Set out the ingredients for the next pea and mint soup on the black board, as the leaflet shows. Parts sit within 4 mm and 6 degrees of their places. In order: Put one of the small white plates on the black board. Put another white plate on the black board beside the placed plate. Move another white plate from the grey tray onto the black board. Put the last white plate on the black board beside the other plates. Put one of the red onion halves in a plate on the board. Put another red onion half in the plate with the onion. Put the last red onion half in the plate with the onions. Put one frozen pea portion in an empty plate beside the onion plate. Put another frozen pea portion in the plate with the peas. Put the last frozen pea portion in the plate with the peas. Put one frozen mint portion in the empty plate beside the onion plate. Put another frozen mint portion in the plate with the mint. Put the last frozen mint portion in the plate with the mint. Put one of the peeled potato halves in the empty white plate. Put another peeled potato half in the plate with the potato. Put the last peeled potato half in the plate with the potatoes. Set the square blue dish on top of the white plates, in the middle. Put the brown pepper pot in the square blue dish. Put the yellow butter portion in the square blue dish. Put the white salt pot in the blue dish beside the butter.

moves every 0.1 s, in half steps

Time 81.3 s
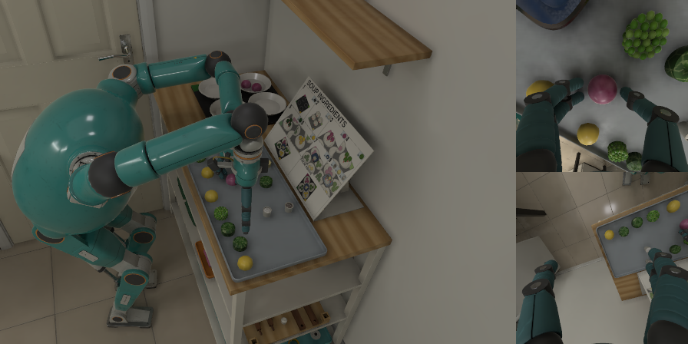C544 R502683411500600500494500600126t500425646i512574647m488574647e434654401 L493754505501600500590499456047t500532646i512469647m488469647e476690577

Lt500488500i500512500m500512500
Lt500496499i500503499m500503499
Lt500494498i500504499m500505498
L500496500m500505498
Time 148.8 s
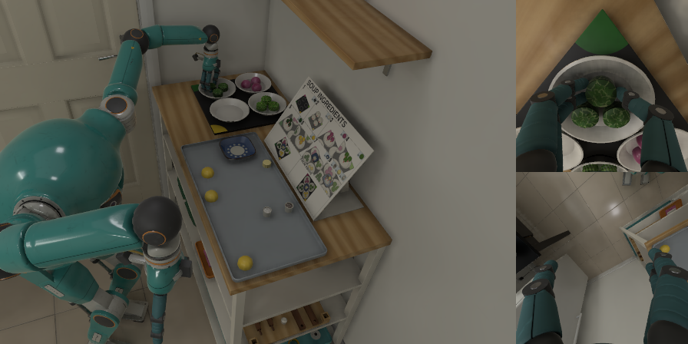C544 R469683347500600500516500599126t500425646i512574647m488574647e400654352 L465751637500600500543500590037t500527645i512473646m488473646e402685599

L500500500
hold
Lt500495499i500503499m500504499
Lt500498500i500501500m500501500
Lt500501500i500499500m500499500
Lt500502500i500498500m500498500
Lt500503500i500496500m500497500
Lt500503500m500496500
Lt500503500m500497500
Li500498500
L500496500500502500500
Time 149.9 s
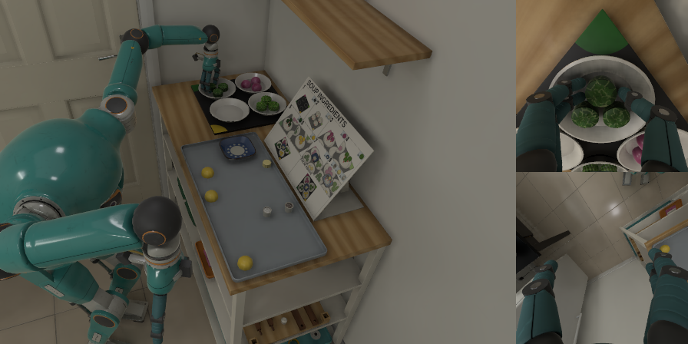C544 R469683347500600500516500599126t500425646i512574647m488574647e400654352 L465751637500600500543500590046t500532645i512469646m488468647e402685599

L501472498500504500500
L502446494500508500500
L505436472500520500500e488498498
L512440445500530500500e484500499
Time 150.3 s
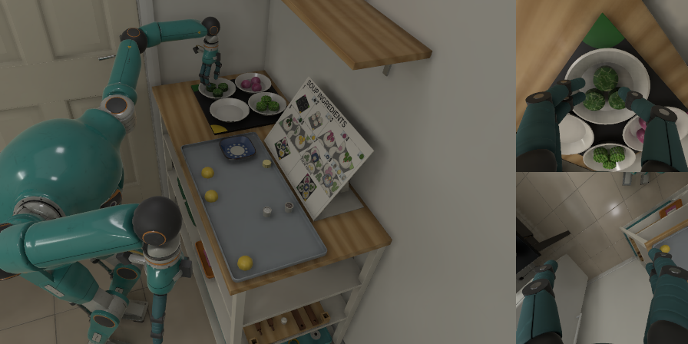C544 R469683347500600500516500599126t500425646i512574647m488574647e400654352 L466740633501600500553500585047t500533645i512468646m488468647e400684598

L518458422500536500500e482498498
L520480410500538500500e485498499
L520494403500538500500e489500501
L520498401499538502500e497504501
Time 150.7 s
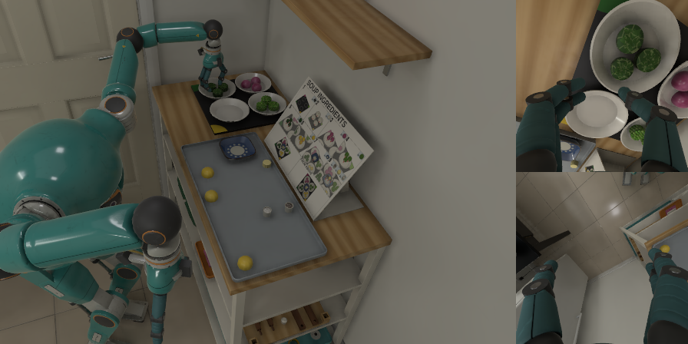C544 R469683347500600500516500599126t500425646i512574647m488574647e400654352 L470735613501600501574499567047t500533645i512468646m488468647e397684598

L520500401497538501500
L520502401498538499500
L520502403498538499500
L520500403499538502500
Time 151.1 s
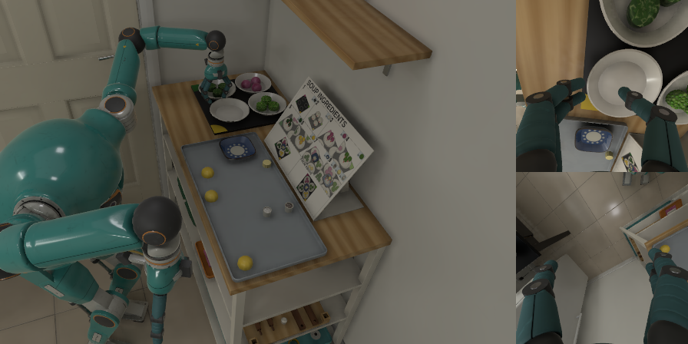C544 R469683347500600500516500599126t500425646i512574647m488574647e400654352 L473736595501600500589499546047t500533645i512468646m488468647e399684598

L520500403499538502500
L520502401498538499500e535506501
L520500401498538499500e544508500
L520500401498538499500
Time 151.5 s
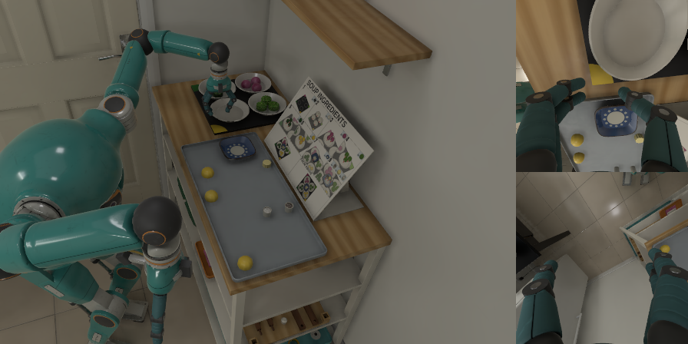C544 R469683347500600500516500599126t500425646i512574647m488574647e400655352 L478735571500600500599500516047t500533645i512468646m488468647e407685598

L522500404498538499500
L522500404500538500500
L520500403499538502500
L520500401499538502500
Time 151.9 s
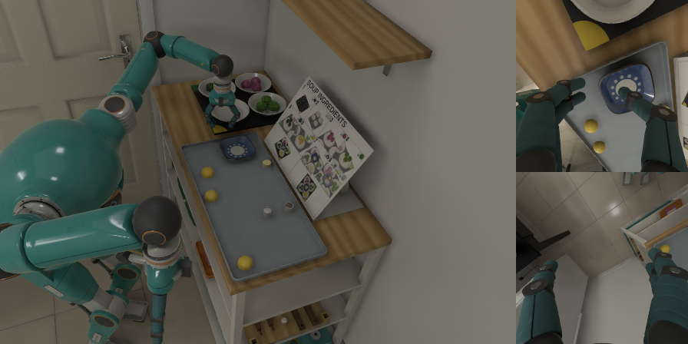C544 R469683347500600500516500599126t500425646i512574647m488574647e400654352 L482735550500600500599500488047t500533645i512468646m488468647e421685596

L520500401498538499500
L520500401498538499500
L519500401498538499500e580500463
L520500401500538500500e580496457
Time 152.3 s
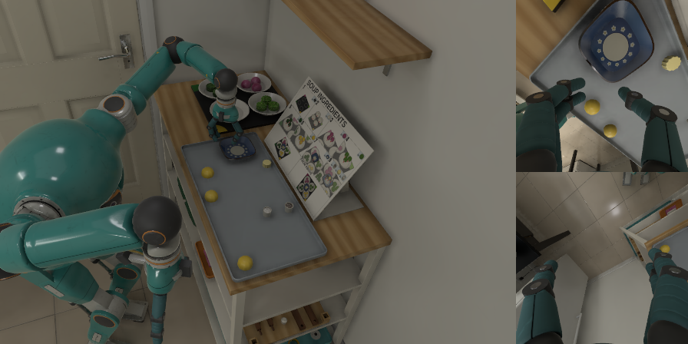C544 R469683347500600500516500599126t500425646i512574647m488574647e400654352 L485735529500600500592500460047t500533645i512468646m488468647e438685589

L520500401500538500500
L520502401498536499500
L520502403498536499500
L520500403500538500500
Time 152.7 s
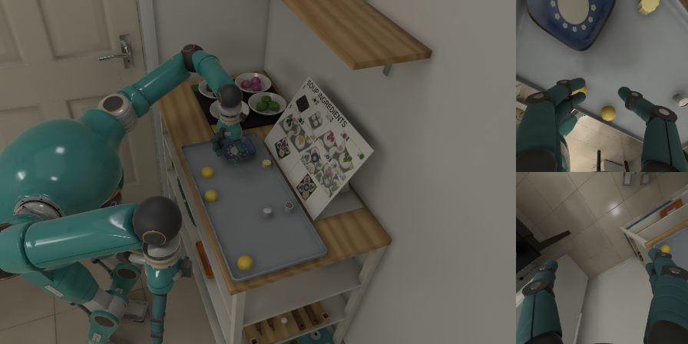C544 R469683347500600500516500599126t500425646i512574647m488574647e400654352 L489736508500600500577500437047t500533645i512468646m488468647e455685577

L518500403500538500500e567500427
L519500401498538499500e559498425
L520500401498538499500e555498417
L520500403500538500500
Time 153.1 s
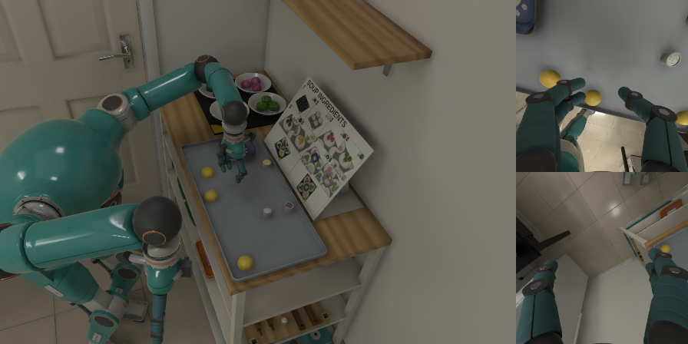C544 R469683347500600500516500599126t500425646i512574647m488574647e400654352 L493736490500600500559500419047t500533645i512468646m488468647e468685560

L518500403500538500500
L518500403498538499500
L520500403498538499500
L520500403499538497500
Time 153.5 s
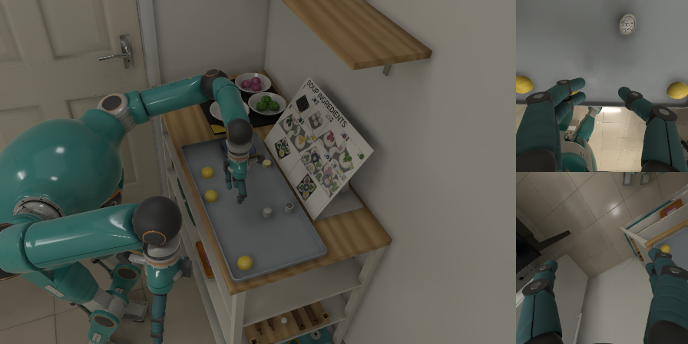C544 R469683347500600500516500599126t500425646i512574647m488574647e400654352 L497735466499600500531500405047t500533645i512468646m488468647e477687540

L518500403501538498500
L518500403500536500500
L520502403500538500500
L520502403498538499500
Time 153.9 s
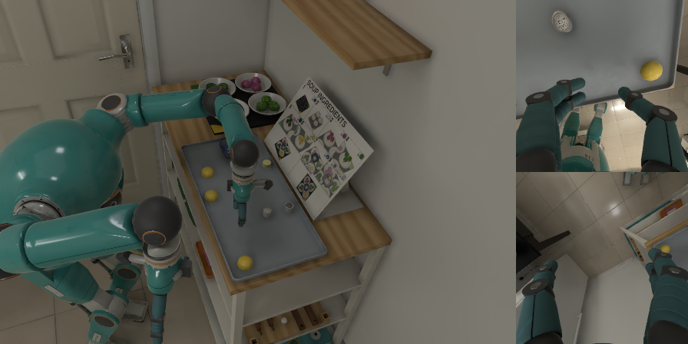C544 R469683347500600500516500599126t500425646i512574647m488574647e400654352 L501736445499600500503500400047t500533645i512468646m488468647e479688518

L520502403499538497500
L519504405499536497500
L517510411498536499500
L515520423500532500500
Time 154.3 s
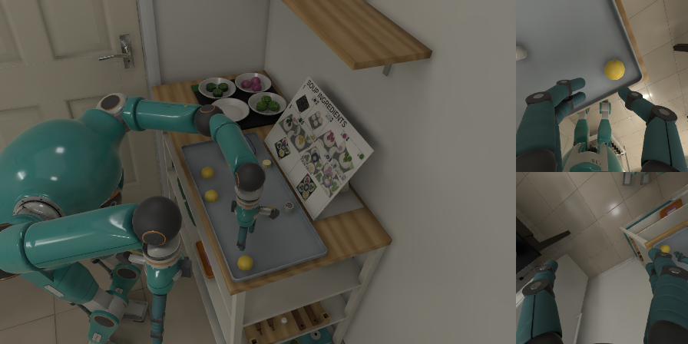C544 R469683347500600500516500599126t500425646i512574647m488574647e400654352 L504737428499600500479500402047t500533645i512468646m488468647e476690496

L511530449501526498500
L504532474499518497500
L504522493498510499500
hold
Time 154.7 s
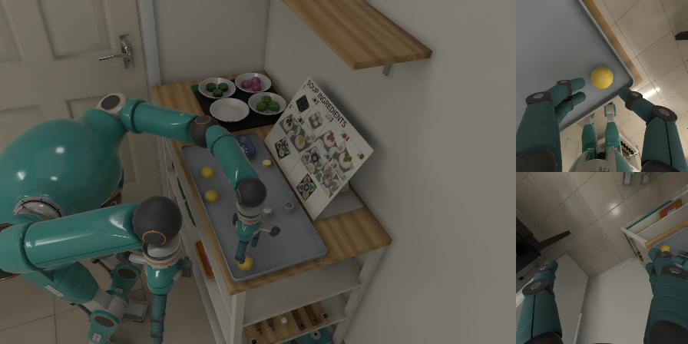C544 R469683347500600500516500599126t500425646i512574647m488574647e400654352 L506742420500600500465500406047t500533645i512468646m488468647e473693487

hold
hold
L500518500t500507500i500494500m500494500
L501534498
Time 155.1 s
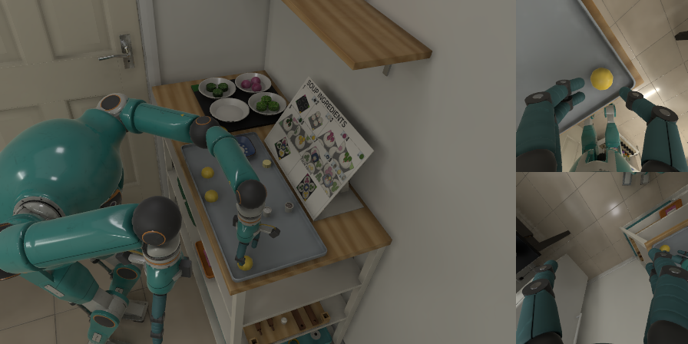C544 R469683347500600500516500599126t500425646i512574647m488574647e400654352 L506745420500600500465500406053t500536646i512466646m488466647e473694487

L501544498501498498500
L501542498t500502500
L500536500
L500526500
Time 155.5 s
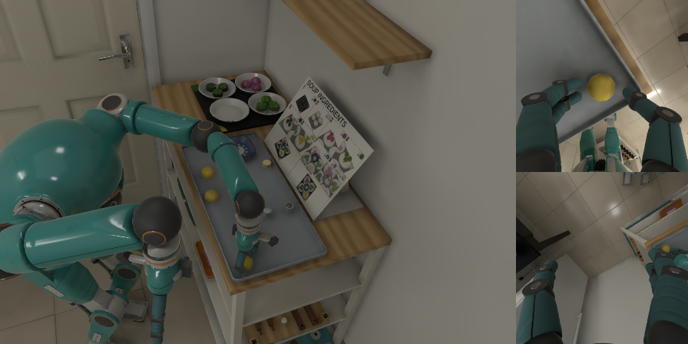C544 R469683347500600500516500599126t500425646i512574647m488574647e400654352 L506753420500600500466500406059t500539645i512463646m488463647e474698488

L500514500
hold
hold
Lt500496500i500504500m500504500
Lt500488500i500512500m500512500
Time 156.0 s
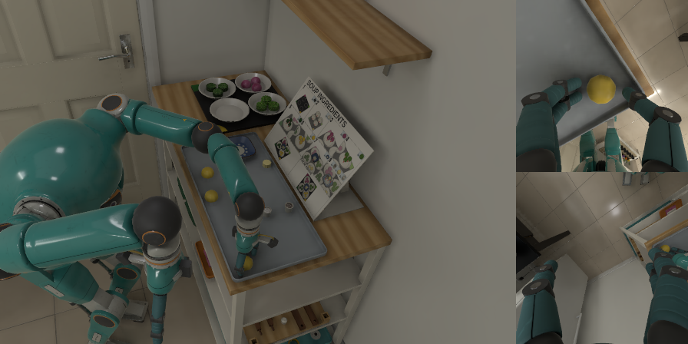C544 R469683347500600500516500599126t500425646i512574647m488574647e400654352 L506754420500600500466500406056t500537646i512464646m488464647e474699488

Lt500488500m500512500
Lt500489500i500511500m500511500
Lt500496499i500503499m500503499
Lt500494498i500504499m500505499
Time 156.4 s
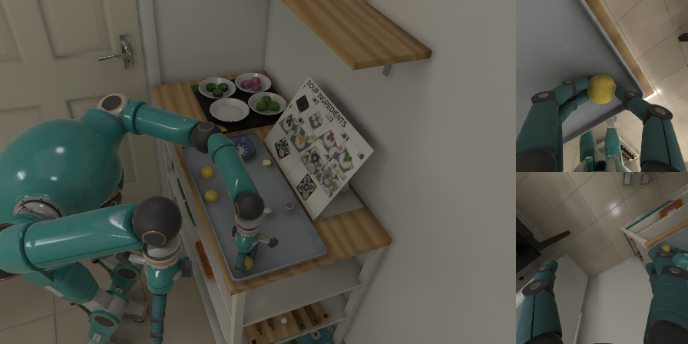C544 R469683347500600500516500599126t500425646i512574647m488574647e400654352 L506754420500600500466500406036t500527646i512474646m488473647e474699488

L500496500t500494498
L500472500t500494499i500504500m500506499
L499446504t500494499
L497426520500496500500i500504499
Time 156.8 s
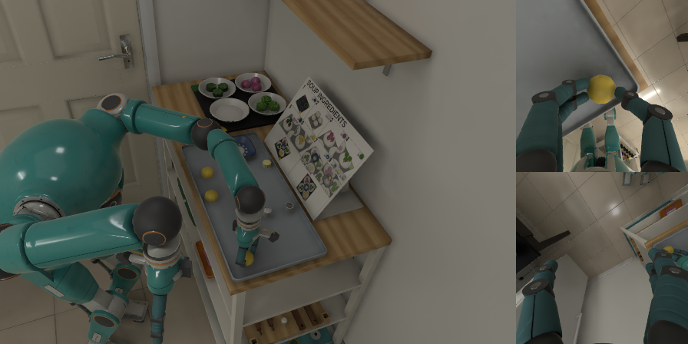C544 R469683347500600500516500599126t500425646i512574647m488574647e400654352 L506748420500600500466500406035t500526645i512475647m488474647e474696488

L497422541500494500500i500505499m500506499
L495440570500494500500
L492466592500494500500i500503499m500505499
L492486605500492500500t500495499
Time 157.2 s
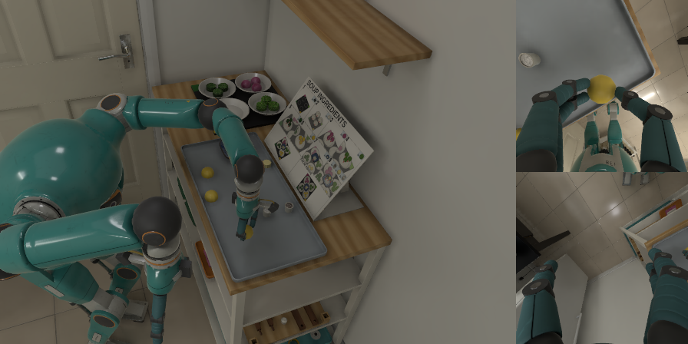C544 R469683347500600500516500599126t500425646i512574647m488574647e400654352 L505736437501600500471500404035t500526645i512475646m488474647e478689503

L492496607499492502500t500494499e512494614
L492498607499494502500i500504499e504492609
L491500609501494503500t500493498m500506498
L491500609502492501500
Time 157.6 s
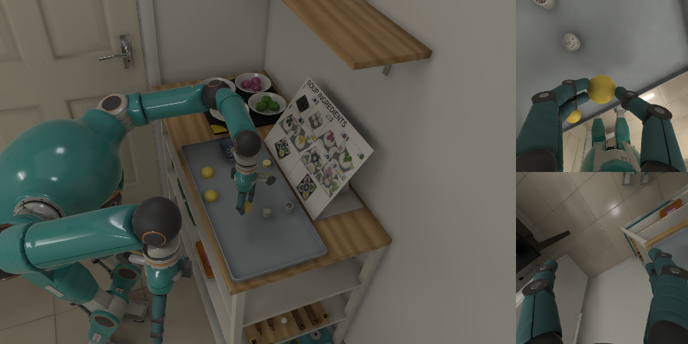C544 R469683347500600500516500599126t500425646i512574647m488574647e400655352 L503735460501600500476500403034t500526646i512475646m488474647e479688527

L492500607502492501500m500506499
L492500607499494502500
L492500607499494502500
L493500609502494501500t500496499i500503500m500505499
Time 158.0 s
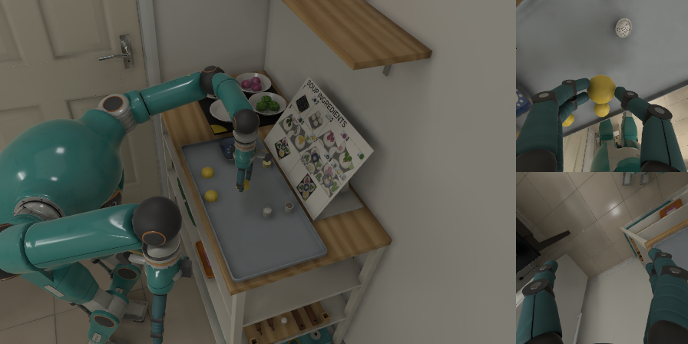C544 R469683347500600500516500599126t500425646i512574647m488574647e400655352 L501735483501600499481499402034t500526645i512475646m488474647e474689549

L492498607502494501500
L492498607502492501500e449492584
L491500609502492501500i500503499
L491500609500494500500
